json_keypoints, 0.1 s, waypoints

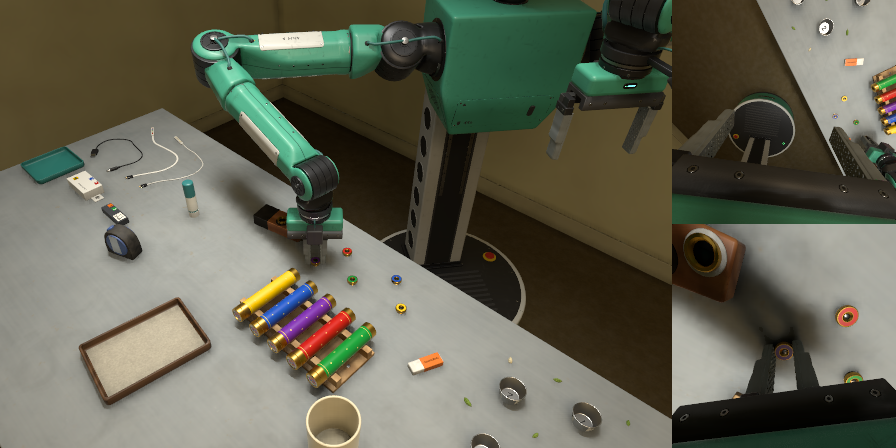R 390 -480 18, 0 -1 -100, 12 99 -1, 20. L 596 -90 392, 0 0 -100, 0 -100 0, 110. Camera 1181 -557 793, -75 11 -65, 14 99 1
{"right": {"points": [390.1, -479.2, 137.6, 387.7, -500.1, 17.8, 392.7, -460.1, 17.5]}, "left": {"points": [596.0, -90.0, 512.0, 595.7, -154.8, 391.9, 595.6, -24.8, 392.1]}}

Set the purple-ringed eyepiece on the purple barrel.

{"right": {"points": [390.2, -479.1, 142.4, 389.0, -490.6, 22.5, 391.4, -470.8, 22.3]}, "left": {"points": [596.0, -90.5, 511.9, 595.9, -155.4, 391.8, 595.8, -25.4, 391.9]}}
